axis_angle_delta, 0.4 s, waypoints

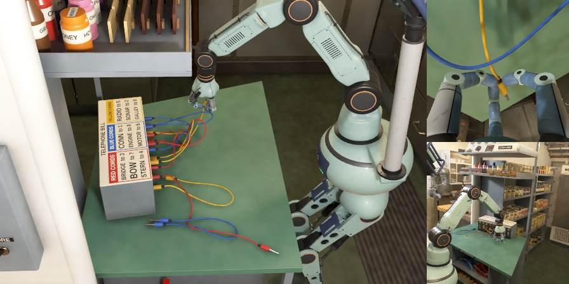R 488 -126 70, 0 -14 -99, 51 -85 12, 6, tips 0 -8 130, 11 11 133, -10 -2 129. Base. Camera 521 1277 1112, -4 -76 -65, -100 3 2

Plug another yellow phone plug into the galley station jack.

position: 3.7 -1.9 4.7; rotation: -0.02 -0.10 0.99 36.4; gripper: 0.0; thumb: 0.0 0.8 -0.6; index: -1.6 -1.4 -1.4; middle: 1.4 -0.1 -0.9
base: 0.0 0.0 0.0
